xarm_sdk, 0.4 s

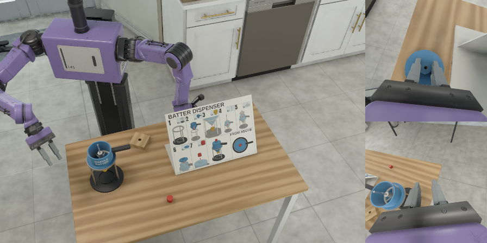R 631 38 1047, 46 56 -68, 78 -63 1, 30. L 105 588 789, -31 58 -76, 88 48 0, 29. Base. Camera 1361 629 2132, -67 -9 -74, -13 99 0
right.set_servo_cartesian([630.6, 37.8, 1046.6, 179.2, -46.8, 51.7])
right.set_gripper_position(267)
left.set_servo_cartesian([105.3, 588.5, 789.5, 179.7, -40.9, 118.9])
left.set_gripper_position(261)
base.move(0.0, 0.0, 0.0)

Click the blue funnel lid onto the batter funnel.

right.set_servo_cartesian([630.7, 37.7, 1046.6, 179.2, -46.8, 51.6])
left.set_servo_cartesian([105.7, 588.1, 836.8, 179.7, -40.8, 118.7])
left.set_gripper_position(0)
base.move(0.2, 0.0, 0.0)
